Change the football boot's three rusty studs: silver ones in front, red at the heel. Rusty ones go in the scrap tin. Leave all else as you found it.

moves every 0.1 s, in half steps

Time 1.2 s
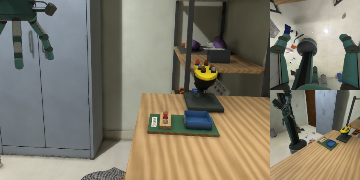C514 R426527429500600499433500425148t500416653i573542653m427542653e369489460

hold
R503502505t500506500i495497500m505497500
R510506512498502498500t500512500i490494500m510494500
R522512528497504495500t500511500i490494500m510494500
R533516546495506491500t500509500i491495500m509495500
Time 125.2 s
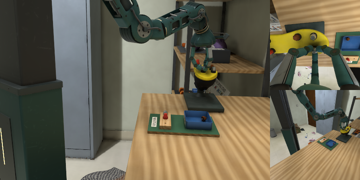C514 R571550541511599508431513429011t500485653i511506652m488507651e500510488

R502500502504532500500i489492493m510493494
Ri489492493m510492494
Ri489492493m510492494
Rt500511495i491494495m508494496
R502500502500498500500t500504498i497497498m503497498
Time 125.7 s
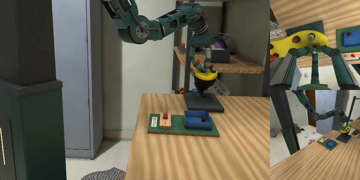C514 R571550541512599508426514434011t500485653i511506652m488507651e499510488

R502500500500496500500t500499500i501500500m499500500
Rt500499500
R502498500498490500500t500498500i501501500m499501500
R500498500494456498500t500498500i502501500m499501500
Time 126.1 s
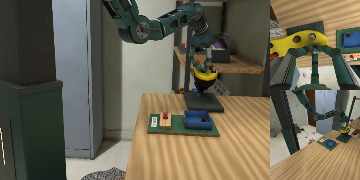C514 R572550541512599508431513429016t500483654i513507652m485508652e499510488

R500498500490416494500t500496500i504502500m497502500
R500500500488390492500i503502500
R502500500488384492500
R502498500488384492500t500499499i502501500
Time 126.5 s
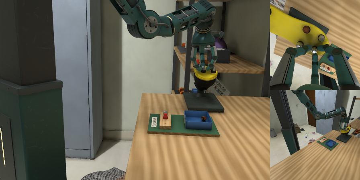C514 R572550541511599508498508400023t500479654i516509652m483510652e506506488

R502500500488384492500t500500499
R500500500488384492500t500501499
R500498502488384492500m500500501
R502500502486386492500
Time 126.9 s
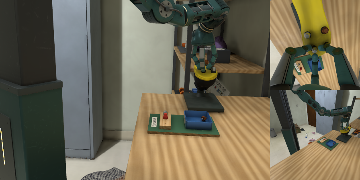C514 R572550541511599508572498430023t500480653i517510652m483510652e518494492

R502500502486392492500
R498500500492424494500
hold
hold
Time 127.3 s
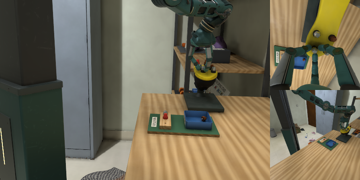C514 R572550541511599508594492467023t500480652i517510652m483510653e525481498

R500500500500500500500
R500500500
hold
hold
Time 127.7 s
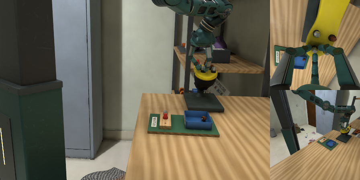C514 R572550541511599508594492467023t500480652i517510652m483510653e525480499

R500502500500502500500t500502500i499500501m502499500
Rt500505500i496498501m505497500
R500500500500504500500t500505500i496498500
R500500500500512502500t500505500i495497500m505497500
